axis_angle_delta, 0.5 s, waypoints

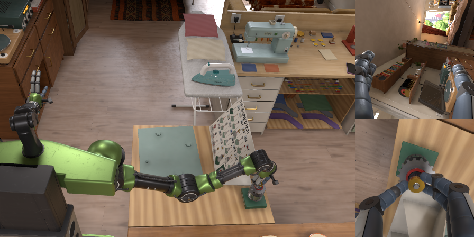R 252 -912 899, 0 -1 -100, -47 88 -1, 19, tips 0 -18 145, 12 17 147, -12 19 147. L 642 220 1121, 95 0 32, 32 0 -95, 126, tips 0 75 145, 12 -74 147, -12 -74 147. Base. Camera -622 -440 2203, 70 -3 -71, 3 -100 7

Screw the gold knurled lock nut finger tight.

right position: 0.2 0.1 0.0; rotation: 0.00 0.01 1.00 54.4; gripper: 2.7; thumb: 0.0 -0.2 0.1; index: 0.0 0.3 0.0; middle: 0.0 0.1 0.0
left position: 0.0 0.0 0.0; rotation: -0.95 0.32 -0.06 0.1
base: 0.0 0.0 0.0
